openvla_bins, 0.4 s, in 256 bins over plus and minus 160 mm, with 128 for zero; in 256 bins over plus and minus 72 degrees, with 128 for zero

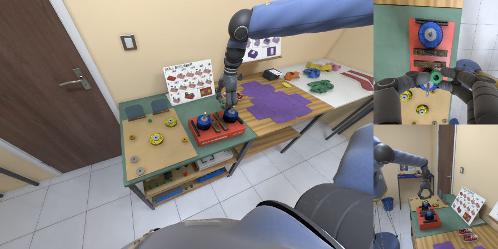R 199 -111 715, 0 71 71, 33 67 -67, 17, tips 0 -22 158, 15 18 161, -15 17 160. Head -12 47. Camera 1451, 0 -68 -73

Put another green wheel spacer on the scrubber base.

184 108 157 128 128 128 4 128 128 128 128 128 128 128 128 128 128 128
